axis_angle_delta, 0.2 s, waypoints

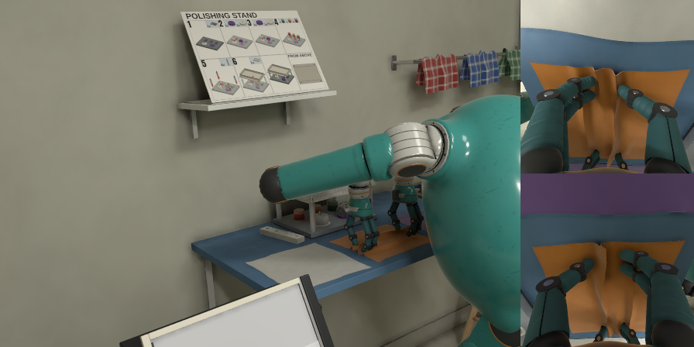R 357 -61 17, -1 0 -100, -100 -1 1, 37, tips 0 -28 145, 12 26 147, -12 26 147. L 349 129 16, -1 -1 -100, 100 -1 -1, 32, tips 0 24 144, 12 -24 146, -12 -25 146. Base. Camera -725 1092 558, 84 -50 -21, -52 -85 -7

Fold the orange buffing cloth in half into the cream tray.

right position: 0.0 0.0 -0.3; rotation: 0.25 -0.96 -0.09 0.2; gripper: 3.2; thumb: 0.0 0.5 -0.1; index: 0.0 -0.3 0.0; middle: 0.0 -0.3 -0.1
left position: -0.1 0.0 -0.3; gripper: 4.4; thumb: 0.0 0.6 0.2; index: 0.0 -0.4 0.2; middle: 0.0 -0.2 0.1
